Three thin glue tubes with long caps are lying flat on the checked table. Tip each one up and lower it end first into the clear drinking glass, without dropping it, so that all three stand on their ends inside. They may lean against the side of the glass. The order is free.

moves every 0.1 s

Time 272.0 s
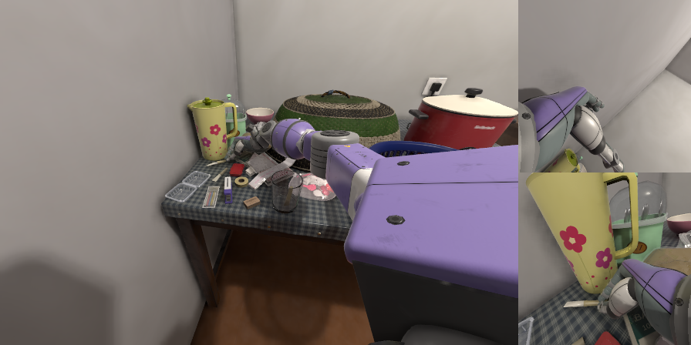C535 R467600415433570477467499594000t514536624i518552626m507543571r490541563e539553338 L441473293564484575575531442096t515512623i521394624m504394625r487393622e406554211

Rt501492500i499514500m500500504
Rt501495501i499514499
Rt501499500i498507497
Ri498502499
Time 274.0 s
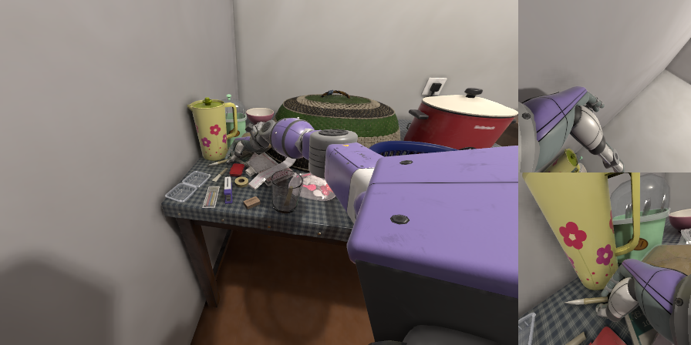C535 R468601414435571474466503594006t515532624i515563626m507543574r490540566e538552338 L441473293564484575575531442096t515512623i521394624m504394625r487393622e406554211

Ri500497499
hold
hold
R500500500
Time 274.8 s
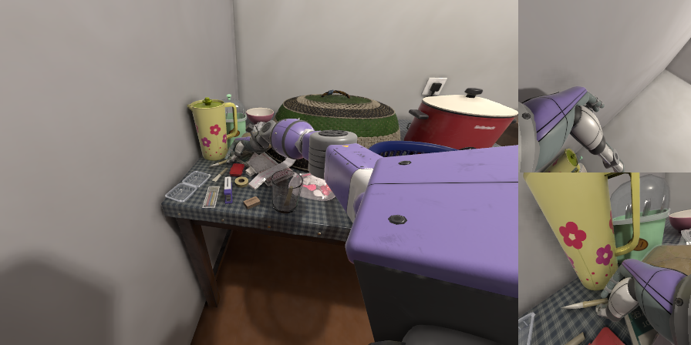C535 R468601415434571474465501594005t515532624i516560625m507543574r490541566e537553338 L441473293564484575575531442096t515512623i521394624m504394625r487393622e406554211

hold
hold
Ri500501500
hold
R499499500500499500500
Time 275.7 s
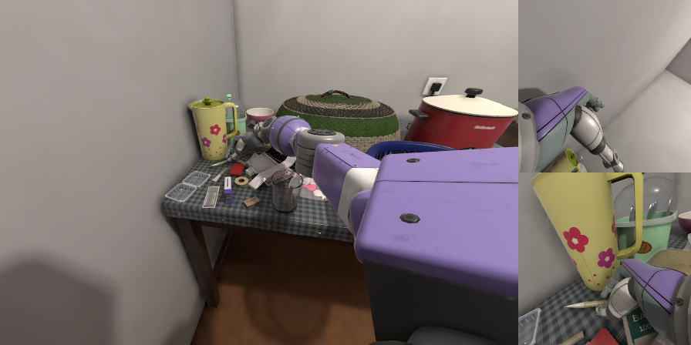C535 R468599414437571467457504590006t515532624i516562625m507544574r490541566e531552338 L441473293564484575575531442096t515512623i521394624m504394625r487393622e406554211

R503498494498494499500
R502501495499496499500
R502503497
R500503499e488500499
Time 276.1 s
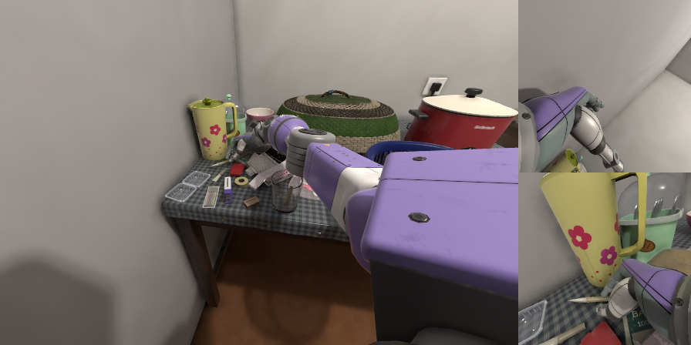C535 R469599412440571463452505588006t515532624i516562625m507544574r490541566e526552338 L441473293564484575575531442096t515512623i521394624m504394625r487393622e406554211

Re489500499
hold
hold
hold
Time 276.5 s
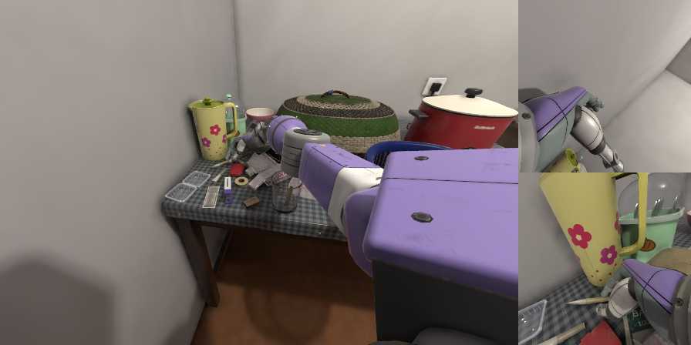C535 R469599412440571463452505588006t515532624i516562625m507544574r490541566e523552338 L441473293564484575575531442096t515512623i521394624m504394625r487393622e406554211

hold
Ri499500500
Ri499500501
hold
hold
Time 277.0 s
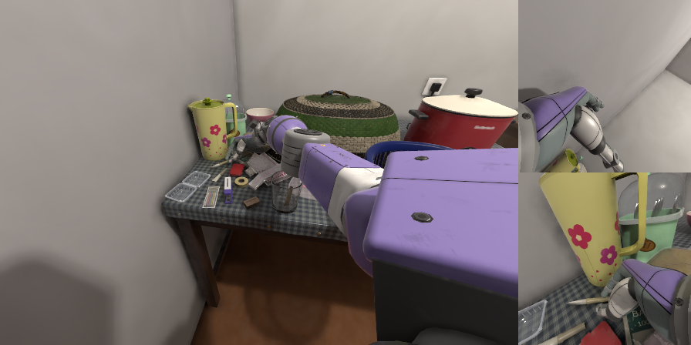C535 R469599412440571463452505588006t515532624i515562626m507544574r490541566e523552338 L441473293564484575575531442096t515512623i521394624m504394625r487393622e406554211

hold
hold
R501501500
R502501500e507501501
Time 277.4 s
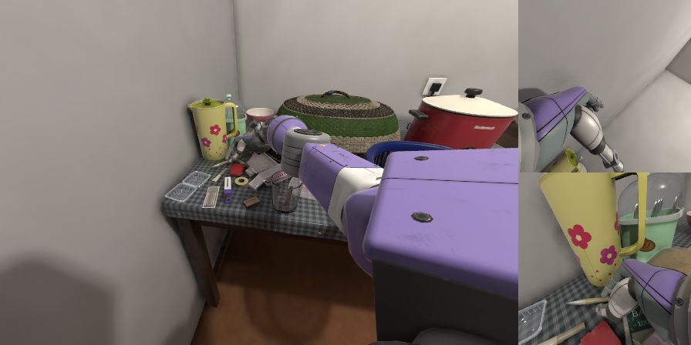C535 R469599412440571463452505588006t515532624i515562626m507544574r490541566e523552338 L441473293564484575575531442096t515512623i521394624m504394625r487393622e406554211

R503501499i499500499e519502502
R503501497
R503501497
R502500497
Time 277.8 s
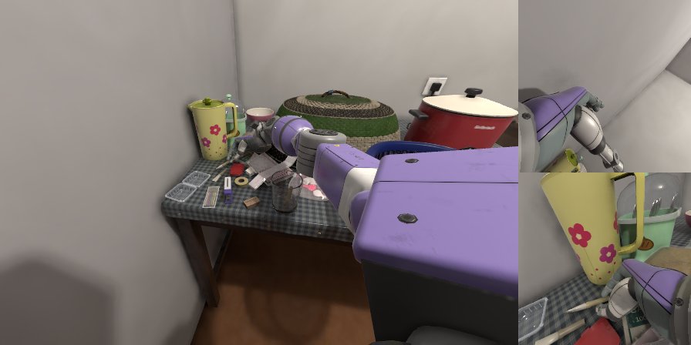C535 R470599411440571463453505588006t515532624i515562625m507544574r490541566e532552338 L441473293564484575575531442096t515512623i521394624m504394625r487393622e406554211

R501498498
R500496500
R499495504501499501500
R497497504501498501500i500500501
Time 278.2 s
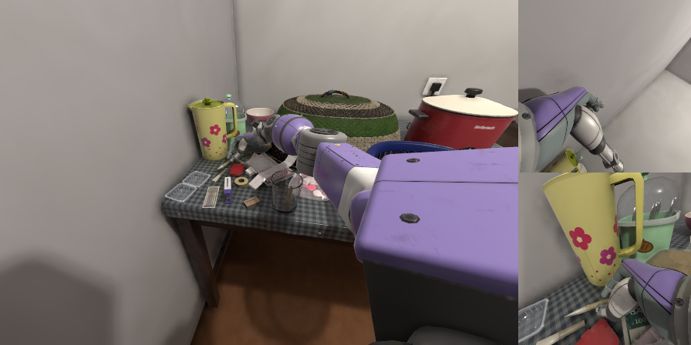C535 R471598412440571464452504587006t515532624i515562625m507544574r490541566e532552338 L441473293564484575575531442096t515512623i521394624m504394625r487393622e406554211

R497499502501498501500i500500501e470498499
Ri500500499
Ri500500499
hold
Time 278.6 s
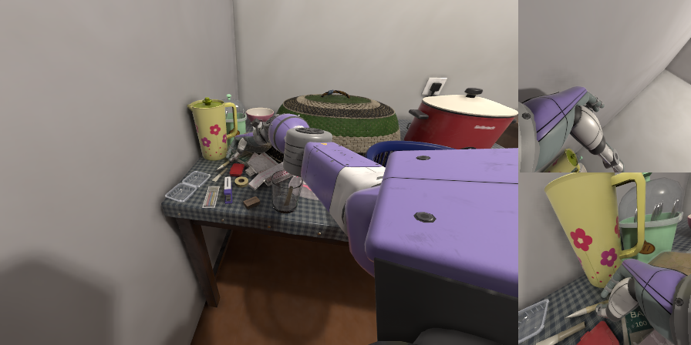C535 R470598412440571463450503587006t515532624i515561625m507544574r490541566e524551338 L441473293564484575575531442096t515512623i521394624m504394625r487393622e406554211

hold
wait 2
R499495499503499496500
R497491496506498493500
R498489493508497492500
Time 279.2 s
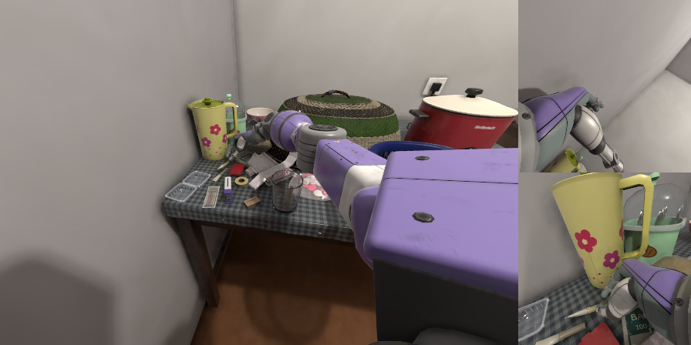C535 R470596411444576465449502586006t515532624i515562625m507544574r490541566e534549339 L441473293564484575575531442096t515512623i521394624m504394625r487393622e406554211

R496489493510496490500
R495490492512496488500
R494492492513496487500
R494494492512496487500
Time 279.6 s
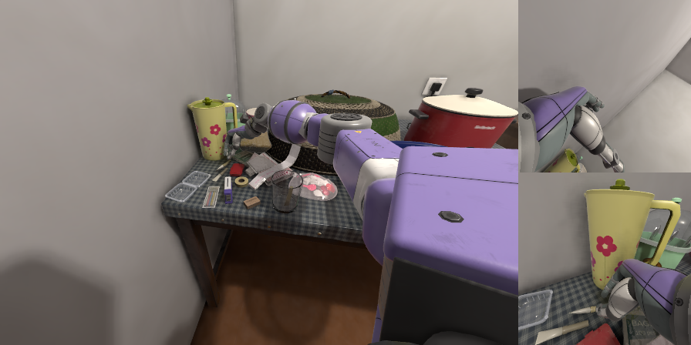C535 R468592408460588476445497583006t515532624i515562625m507544574r490541566e543543339 L441473293564484575575531442096t515512623i521394624m504394625r487393622e406554211

R493496492512495487500
R494498492512495487500
R493499491512495487500
R493499492512496487500
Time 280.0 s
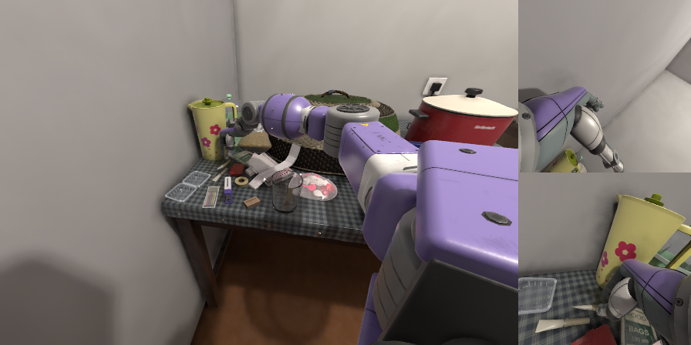C535 R466592405479597491438494578006t515532624i515562625m507544574r490541566e544540339 L441473293564484575575531442096t515512623i521394624m504394625r487393622e406554211

R493499492513496487500
R494498492513495487500
R494499492512495487500
R494499492512496487500
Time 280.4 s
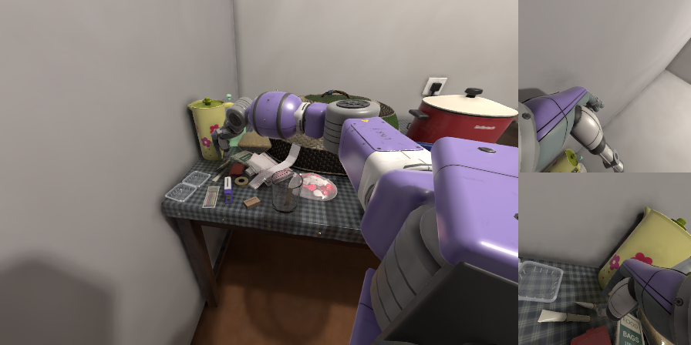C535 R464591403498600509431492572006t515532624i515562625m507544574r490541566e543538339 L441473293564484575575531442096t515512623i521394624m504394625r487393622e406554211

R493500491512496487500
R494500492512495487500
R494501492513495487500
R494502492513496487500
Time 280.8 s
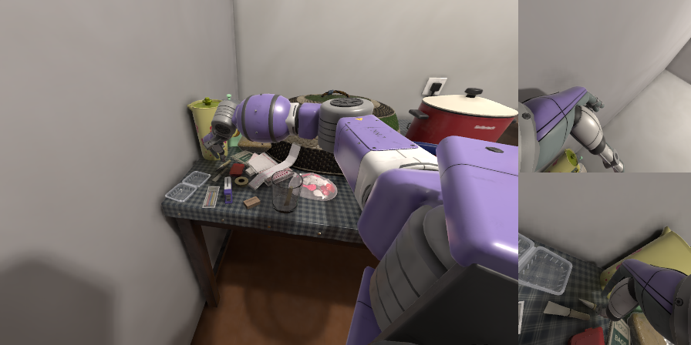C535 R462591400516595528425493566006t515532624i515562625m507544574r490541566e541537339 L441473293564484575575531442096t515512623i521394624m504394625r487393622e406554211

R494503492512496487500
R493504492512496487500
R493506492512495487500
R494507493512496487500
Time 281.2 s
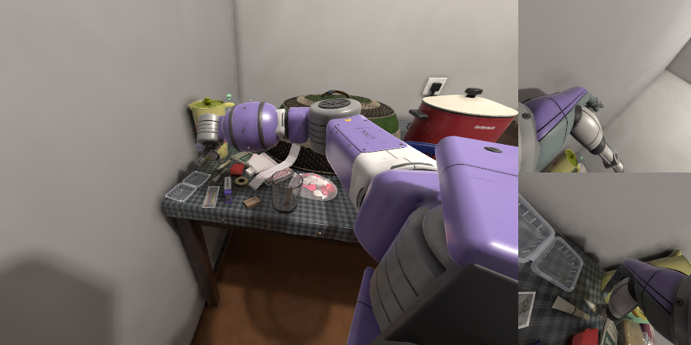C535 R460592397531583546420496560006t515532624i515562625m507544574r490541566e535538340 L441473293564484575575531442096t515512623i521394624m504394625r487393622e406554211

R495509494512496488500
R495509495510496490500
R497506497505498494500
hold
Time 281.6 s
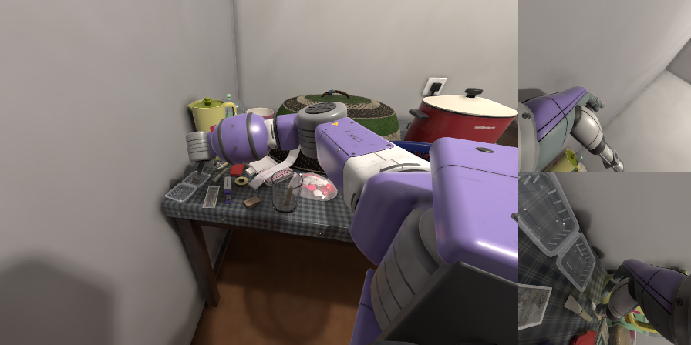C535 R458595396539571558417500556006t515532624i515562625m507544574r490541566e531540340 L441473293564484575575531442096t515512623i521394624m504394625r487393622e406554211

R501500500
R501500500500500500500
hold
hold
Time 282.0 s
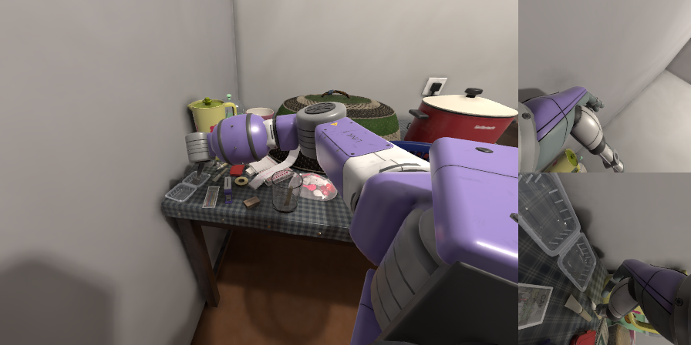C535 R458595396540571558417500556006t515532624i515562625m507544574r490541566e531540340 L441473293564484575575531442096t515512623i521394624m504394625r487393622e406554211

Re503511499
Re503517499
Re502516499
Re503517498
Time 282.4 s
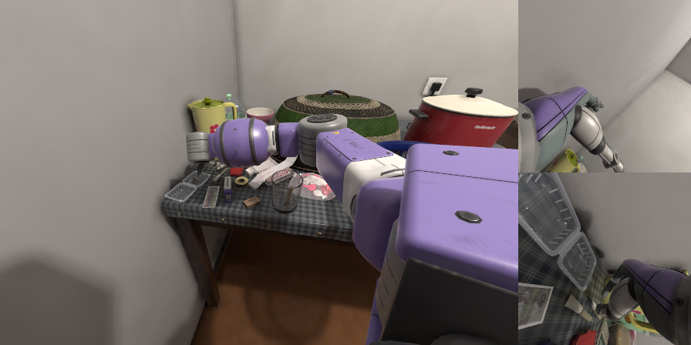C535 R459595396540571558417500556006t515532624i515562625m507544574r490541566e532545339 L441473293564484575575531442096t515512623i521394624m504394625r487393622e406554211

Re501515498
Re500513498
hold
hold
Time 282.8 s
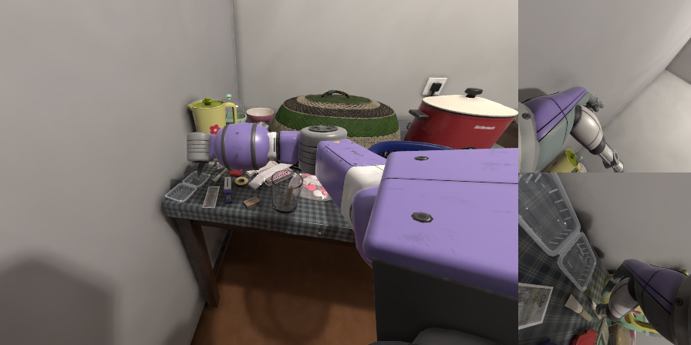C535 R459595396540571558417500556006t515532624i515562625m507544574r490541566e532550338 L441473293564484575575531442096t515512623i521394624m504394625r487393622e406554211

hold
R501506502
R502513504501500500500
R502515503
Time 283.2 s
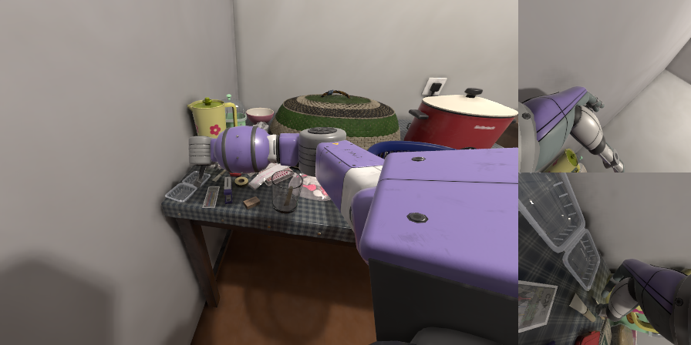C535 R459598397540571559417500556006t515532624i515562625m507544574r490541566e532551338 L441473293564484575575531442096t515512623i521394624m504394625r487393622e406554211

R501512501
R500506500
hold
hold
hold
